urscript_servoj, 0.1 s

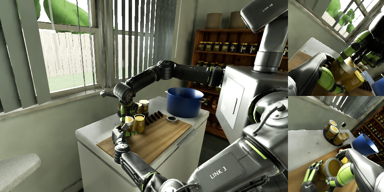R joints 94 13 -106 75 79 -109 149, 530 -139 125, 0 -1 -100, 0 -100 1, 64, tips 22 6 125, 22 86 125, 5 85 125, -10 43 56, -22 42 51. L joints 42 12 -59 65 124 -25 -4, 529 -135 66, -26 -94 -21, -96 27 0, 86, tips 15 3 124, 21 -97 126, 4 -98 125, -13 -98 122, -28 -93 108. Torso joints 464. Base. Camera 309 562 527, 18 -92 -34, -98 -20 4
servoj([1.6356, 0.2253, -1.8481, 1.3064, 1.3763, -1.9056, 2.6061]) # right
rq_move(84) # right
set_thumb([0.022, 0.006, 0.125]) # right
set_index([0.022, 0.086, 0.125]) # right
set_middle([0.005, 0.085, 0.125]) # right
set_ring([-0.010, 0.043, 0.056]) # right
set_little([-0.022, 0.042, 0.051]) # right
servoj([0.7296, 0.2074, -1.0380, 1.1344, 2.1565, -0.4347, -0.0681]) # left
rq_move(27) # left
set_thumb([0.015, 0.003, 0.124]) # left
set_index([0.021, -0.097, 0.126]) # left
set_middle([0.004, -0.098, 0.125]) # left
set_ring([-0.013, -0.098, 0.122]) # left
set_little([-0.028, -0.093, 0.108]) # left
set_torso([0.464])
set_base([0.000, 0.000, 0.0000])

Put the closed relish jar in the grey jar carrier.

servoj([1.7893, 0.2254, -1.9198, 1.3419, 1.5059, -1.8944, 2.5704]) # right
rq_move(124) # right
set_thumb([0.018, 0.039, 0.120]) # right
set_index([0.021, 0.070, 0.124]) # right
set_middle([0.006, 0.072, 0.123]) # right
set_ring([-0.011, 0.043, 0.056]) # right
set_little([-0.022, 0.041, 0.051]) # right
servoj([0.7306, 0.2258, -1.0315, 1.1442, 2.1608, -0.4449, -0.0654]) # left
rq_move(10) # left
set_thumb([0.015, 0.007, 0.124]) # left
set_index([0.021, -0.102, 0.125]) # left
set_middle([0.004, -0.101, 0.125]) # left
set_ring([-0.013, -0.101, 0.121]) # left
set_little([-0.028, -0.099, 0.105]) # left
set_base([0.000, 0.000, 0.0002])
